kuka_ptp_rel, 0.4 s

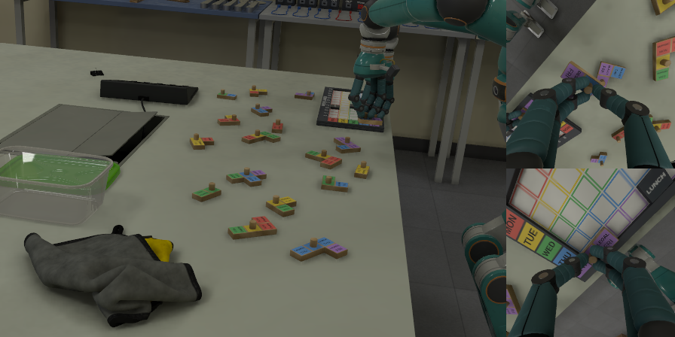R joints 114 54 -77 112 91 -86 -137, 460 -74 36, -1 0 -100, -77 -64 1, 3, tips 0 -11 146, 12 7 147, -12 10 147. L joints 137 62 -101 106 -72 75 109, 501 123 94, 0 1 -100, 74 67 0, 2, tips 0 10 146, 12 -10 147, -12 -8 147. Torso joints 332. Base. Camera 615 1740 539, 9 -93 -36, -99 -12 7

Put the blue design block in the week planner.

R: PTP_REL {A1 1.29, A2 0.43, A3 1.16, A4 0.08, A5 1.73, A6 -1.41, A7 -0.05}
R: GRIP(15.8)
R: SET_thumb({thumb_x 0.0, thumb_y -5.8, thumb_z 0.1})
R: SET_index({index_x 0.0, index_y 9.4, index_z -0.1})
R: SET_middle({middle_x 0.0, middle_y 5.7, middle_z 0.0})
L: PTP_REL {A1 0.11, A2 -1.39, A3 0.37, A4 -0.58, A5 0.22, A6 0.08, A7 0.86}
L: GRIP(0.0)
